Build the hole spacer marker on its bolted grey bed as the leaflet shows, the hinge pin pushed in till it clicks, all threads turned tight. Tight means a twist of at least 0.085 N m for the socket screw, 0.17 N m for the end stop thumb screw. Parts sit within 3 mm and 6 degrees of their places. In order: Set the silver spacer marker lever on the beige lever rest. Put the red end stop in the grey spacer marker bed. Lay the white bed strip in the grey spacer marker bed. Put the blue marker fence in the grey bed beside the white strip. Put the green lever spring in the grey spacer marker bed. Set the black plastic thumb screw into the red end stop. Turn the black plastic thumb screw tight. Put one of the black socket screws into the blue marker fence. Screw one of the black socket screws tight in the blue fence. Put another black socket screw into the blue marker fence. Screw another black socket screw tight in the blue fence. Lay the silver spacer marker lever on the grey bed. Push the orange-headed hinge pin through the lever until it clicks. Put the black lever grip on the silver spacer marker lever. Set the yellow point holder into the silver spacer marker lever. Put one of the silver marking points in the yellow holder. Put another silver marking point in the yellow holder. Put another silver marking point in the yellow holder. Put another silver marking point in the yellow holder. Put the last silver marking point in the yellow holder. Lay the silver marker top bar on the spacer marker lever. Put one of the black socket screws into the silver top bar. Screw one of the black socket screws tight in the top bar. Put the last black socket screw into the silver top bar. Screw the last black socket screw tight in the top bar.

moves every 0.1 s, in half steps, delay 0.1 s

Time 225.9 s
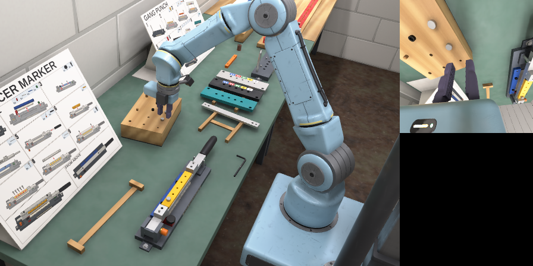C538 R490695512500600500587500450021e552596486

R498500531
hold
hold
R498500500
hold
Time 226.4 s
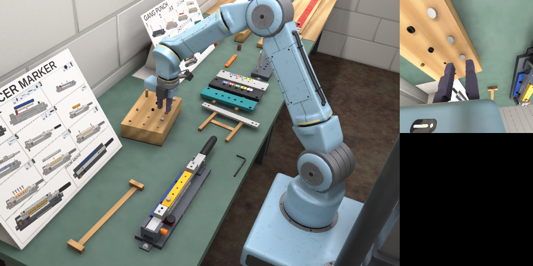C538 R490695518499600501586501449021e552598490

R499502498
R495512495
R492522492
R492530492
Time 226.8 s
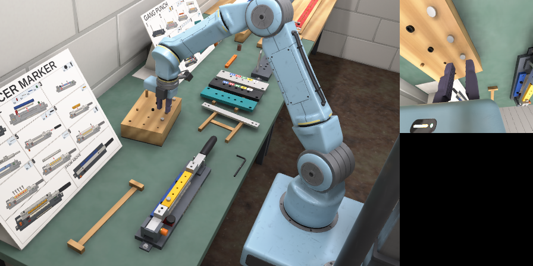C538 R489696517499600501586501449021e551599490

R495530495
R498528500
R500524500
R498516501
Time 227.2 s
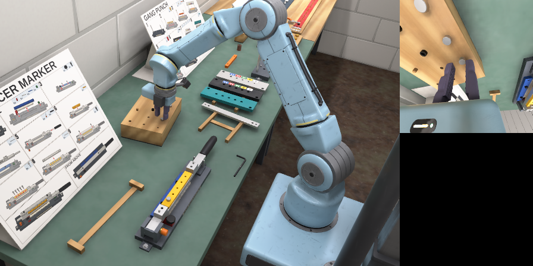C538 R488703516499600501586501449021e548602491

hold
R498502501
hold
hold
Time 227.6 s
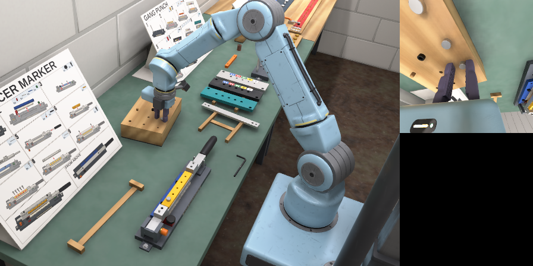C538 R488705516499600501586501449021e547603492

hold
R500500500500500500479
hold
hold
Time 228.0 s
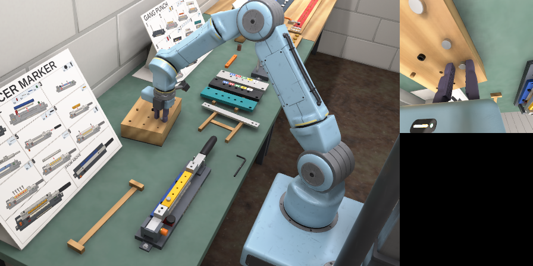C538 R487705516499600501586501449019e547603492

hold
hold
hold
hold
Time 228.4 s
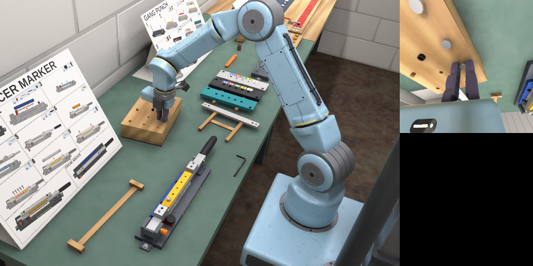C538 R487705516499600501586501449011e547603492

hold
R500492500
R500484500
R502476500
R500470500
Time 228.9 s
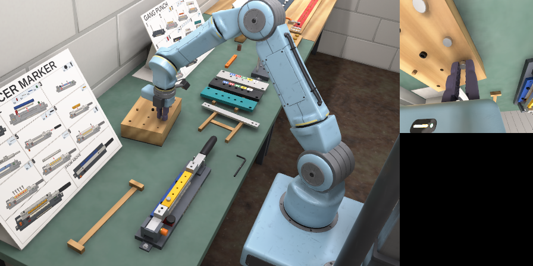C538 R488703516499600501586501449011e548602491

R500464500
R501462494
R506466470
R507474440500498500500
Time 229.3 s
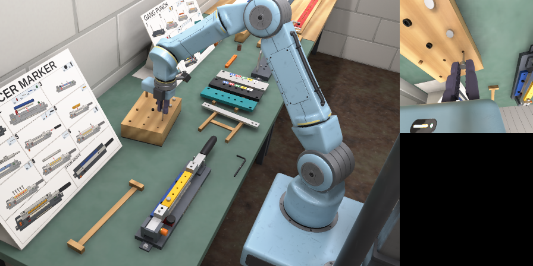C538 R488695515499600501586501449011e550599489

R510484414500496500500
R513490402498496500500
R517494395498496500500
R515496392500494500500
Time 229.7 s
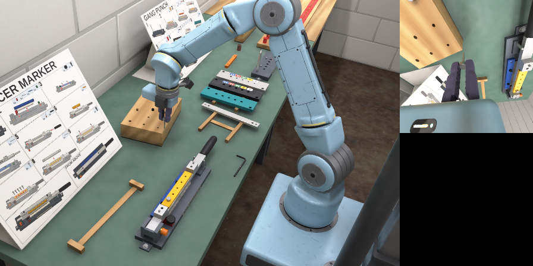C538 R491692496499600500588501452011e554592480

R515500392
R515502392500496498500
R515502394499496498500
R514504396498496500500
